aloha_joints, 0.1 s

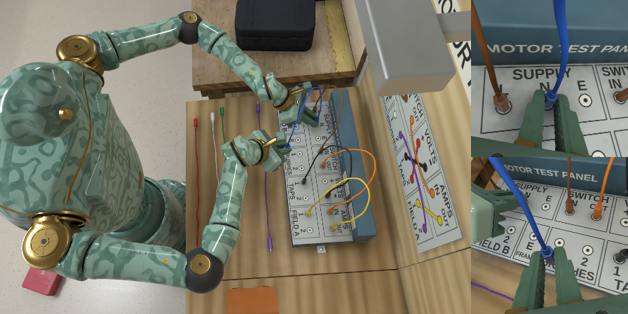R joints 95 17 -97 94 63 -66 82, 602 35 143, 62 34 -71, 47 -88 -1, 12. L joints 86 31 -94 76 59 -46 62, 710 151 75, 69 -21 -69, -28 -96 1, 12. Torso joints 283. Base. Camera 513 -391 1109, -5 39 -92, 100 -6 -8
[1.502, 0.538, -1.649, 1.324, 1.029, -0.798, 1.079, 0.11, 1.663, 0.303, -1.696, 1.646, 1.107, -1.144, 1.439, 0.11, 0.283, 0.000, 0.000, 0.000]

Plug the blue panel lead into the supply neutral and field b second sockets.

[1.513, 0.535, -1.653, 1.321, 1.072, -0.817, 1.059, 0.00, 1.666, 0.304, -1.695, 1.648, 1.109, -1.146, 1.441, 0.00, 0.282, 0.000, 0.000, 0.000]
